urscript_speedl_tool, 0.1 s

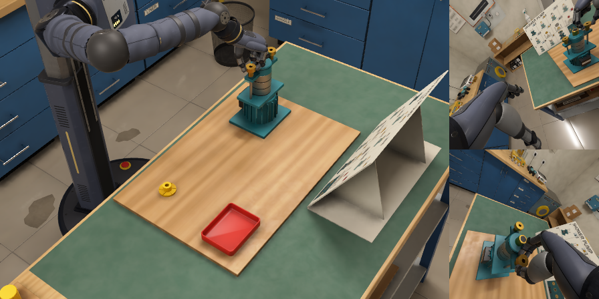R 40 1024 1372, 0 100 -1, 91 0 42, 19, tips 16 29 124, 24 62 125, 6 64 126, -10 42 56, -22 41 52. L 12 930 1802, 0 100 0, -89 0 45, 96, tips 15 12 123, 21 -106 124, 4 -106 125, -13 -107 122, -28 -104 102. Base. Camera 1261, -2 70 71, 100 3 0

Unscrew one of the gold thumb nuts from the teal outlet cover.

speedl(in_tool([0.004, 0.006, -0.001, -0.03, 0.02, 0.67]), a=5) # right
rq_move(198) # right
set_thumb([-0.009, -0.013, 0.000]) # right
set_index([0.002, 0.012, 0.000]) # right
set_middle([0.001, 0.011, 0.000]) # right
set_ring([0.000, 0.000, 0.000]) # right
set_little([0.000, 0.000, 0.000]) # right
speedl(in_tool([0.000, 0.000, 0.000, 0.00, 0.00, 0.00]), a=5) # left
rq_move(0) # left
set_thumb([0.000, 0.000, 0.000]) # left
set_index([0.000, 0.000, 0.000]) # left
set_middle([0.000, 0.000, 0.000]) # left
set_ring([0.000, 0.000, 0.000]) # left
set_little([0.000, 0.000, 0.000]) # left
set_base([0.000, 0.000, 0.00])
